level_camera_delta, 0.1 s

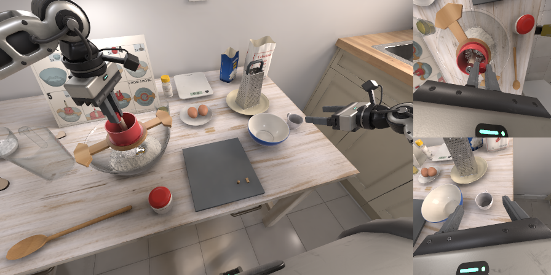R 388 403 446, -45 56 70, 84 0 54, 88. L -232 295 324, 0 100 0, -11 0 -99, 14. Base. Head -16 50. Camera 521, 0 76 64, 100 0 0

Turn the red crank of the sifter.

R500500500500500500500 L487501496499551500486 B500500500
